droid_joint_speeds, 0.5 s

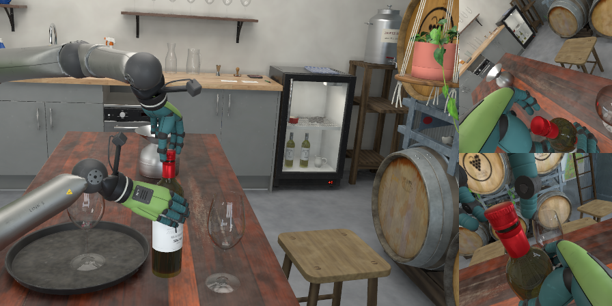R joints 37 17 -40 94 21 -54 82, 651 14 975, 24 75 -62, 95 -30 0, 66, tips 15 4 124, 20 85 125, 4 86 125, -12 85 122, -27 82 109. L joints 99 -6 -95 47 70 -114 122, 648 16 1110, 0 0 -100, -23 -97 0, 52, tips 15 -13 124, 24 -80 125, 6 -80 125, -10 -40 66, -21 -39 59. Camera 805 -998 1425, -2 96 -29, 100 4 6

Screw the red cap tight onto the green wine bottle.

[0.00, 0.00, 0.00, 0.00, 0.00, 0.00, 0.00, 0.47, 0.002, 0.000, 0.000, 0.002, 0.000, 0.002, 0.000, 0.000, 0.000, 0.000, 0.002, -0.001, 0.000, 0.000, 0.000, 0.00, 0.00, 0.00, 0.00, 0.00, 0.00, 0.00, 0.59, -0.002, -0.013, 0.000, 0.000, 0.015, 0.000, 0.000, 0.016, 0.000, 0.000, 0.000, 0.000, 0.000, 0.000, 0.000]
